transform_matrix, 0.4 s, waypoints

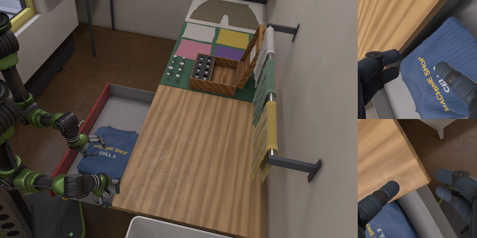R 401 -361 943, 32 -4 -95, -82 -51 -26, 43, tips 0 -31 145, 12 29 147, -12 30 147. L 394 -89 941, 72 -2 -69, -69 -16 -71, 42, tips 0 30 146, 12 -29 147, -12 -30 146. Base. Camera 336 -1056 2128, 30 63 -71, 93 -35 9
right matrix: 0.476 -0.818 0.322 0.401 -0.856 -0.515 -0.040 -0.361 0.199 -0.257 -0.946 0.943; gripper: 0.043; thumb: 0.000 -0.031 0.145; index: 0.012 0.029 0.147; middle: -0.012 0.030 0.147
left matrix: 0.092 -0.688 0.720 0.394 -0.987 -0.158 -0.025 -0.089 0.131 -0.708 -0.694 0.941; gripper: 0.042; thumb: 0.000 0.030 0.146; index: 0.012 -0.029 0.147; middle: -0.012 -0.030 0.146
base: 0.000 0.000 0.000

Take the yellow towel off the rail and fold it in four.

right matrix: 0.477 -0.818 0.321 0.403 -0.857 -0.515 -0.040 -0.361 0.198 -0.256 -0.946 0.943; thumb: 0.000 -0.031 0.146; middle: -0.012 0.030 0.146
left matrix: 0.092 -0.689 0.719 0.395 -0.987 -0.158 -0.024 -0.088 0.130 -0.708 -0.694 0.941; middle: -0.012 -0.029 0.147
base: 0.090 0.010 -0.241
